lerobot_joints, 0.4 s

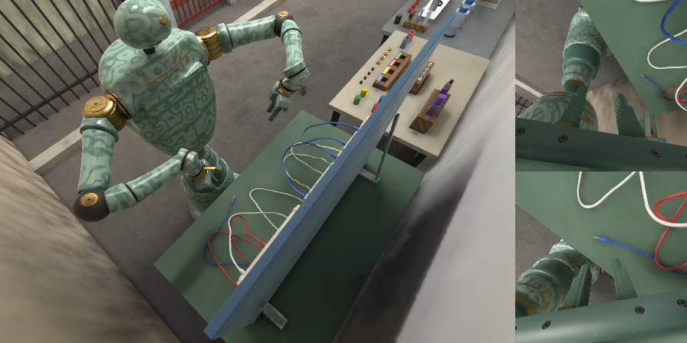R joints 88 46 -107 131 84 -76 62, 357 -128 989, 17 21 -96, 76 -64 -1, 30. L joints 100 59 -97 109 151 -102 125, 372 223 1116, -31 -33 -89, 71 -70 1, 40. Torso joints 416. Base. Camera 822 -336 1859, -36 36 -86, 77 64 -6
{"right_j1.pos": 87.8, "right_j2.pos": 46.3, "right_j3.pos": -106.6, "right_j4.pos": 130.5, "right_j5.pos": 84.2, "right_j6.pos": -76.2, "right_j7.pos": 61.7, "right_grip.pos": 27, "left_j1.pos": 100.2, "left_j2.pos": 58.8, "left_j3.pos": -96.9, "left_j4.pos": 109.3, "left_j5.pos": 151.1, "left_j6.pos": -102.2, "left_j7.pos": 125.3, "left_grip.pos": 36, "t1.pos": 415.8, "forward.pos": 0.0, "left.pos": 0.0, "turn_left.pos": 0.0}

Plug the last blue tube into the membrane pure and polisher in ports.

{"right_j1.pos": 78.6, "right_j2.pos": 49.0, "right_j3.pos": -105.8, "right_j4.pos": 119.6, "right_j5.pos": 80.8, "right_j6.pos": -57.0, "right_j7.pos": 17.8, "right_grip.pos": 27, "left_j1.pos": 98.9, "left_j2.pos": 63.7, "left_j3.pos": -96.7, "left_j4.pos": 104.7, "left_j5.pos": 156.0, "left_j6.pos": -100.2, "left_j7.pos": 125.5, "left_grip.pos": 36, "t1.pos": 415.8, "forward.pos": 0.0, "left.pos": -0.1, "turn_left.pos": 0.0}
